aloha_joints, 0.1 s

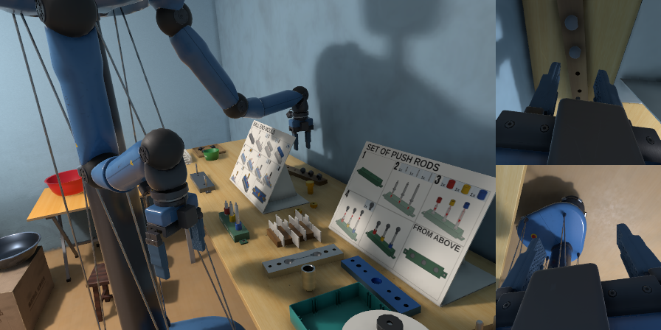R joints 25 -9 122 0 -113 -13, 340 -340 197, 0 0 -100, -22 -98 0, 94. L joints 54 26 69 0 -95 -109, 379 626 148, 0 -1 -100, -82 -57 1, 46. Torso joints 829. Base. Camera 709 -857 573, -35 88 -31, 94 34 -10
[0.941, 0.446, 1.211, 0.001, -1.666, -1.907, 0.48, 0.443, -0.150, 2.127, -0.004, -1.978, -0.226, 1.00, 0.829, 0.000, 0.000, 0.000]

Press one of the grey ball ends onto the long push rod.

[0.959, 0.466, 1.067, 0.001, -1.531, -1.988, 0.48, 0.443, -0.150, 2.127, -0.004, -1.978, -0.227, 1.00, 0.829, 0.000, 0.000, 0.000]
